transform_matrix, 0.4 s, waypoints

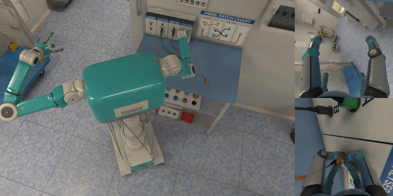R 517 -625 102, 61 -47 -64, -11 -85 52, 11, tips 0 -17 120, 7 0 116, 0 8 117, -16 0 121. L 383 357 428, 80 -37 -47, -54 -79 -30, 126, tips 0 73 123, 73 0 123, 0 -73 123, -73 0 123. Base. Camera -652 70 1364, 47 -14 -87, -30 -95 -1
right matrix: 0.786 -0.106 0.609 0.517 0.248 -0.848 -0.469 -0.625 0.566 0.520 -0.640 0.102; gripper: 0.011; thumb: 0.000 -0.017 0.120; index: 0.007 0.000 0.116; middle: 0.000 0.008 0.117; ring: -0.016 0.000 0.121
left matrix: 0.256 -0.538 0.803 0.383 -0.496 -0.786 -0.368 0.357 0.829 -0.304 -0.468 0.428; gripper: 0.126; thumb: 0.000 0.073 0.123; index: 0.073 0.000 0.123; middle: 0.000 -0.073 0.123; ring: -0.073 0.000 0.123
base: 0.000 0.000 0.000

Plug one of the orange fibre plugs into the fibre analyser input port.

right matrix: 0.794 -0.118 0.597 0.516 0.239 -0.841 -0.485 -0.630 0.559 0.527 -0.640 0.103; gripper: 0.008; thumb: 0.000 -0.016 0.119; index: 0.012 0.000 0.119; middle: 0.000 0.007 0.116; ring: -0.013 0.000 0.120
left matrix: 0.256 -0.538 0.803 0.384 -0.497 -0.786 -0.368 0.356 0.829 -0.305 -0.469 0.428
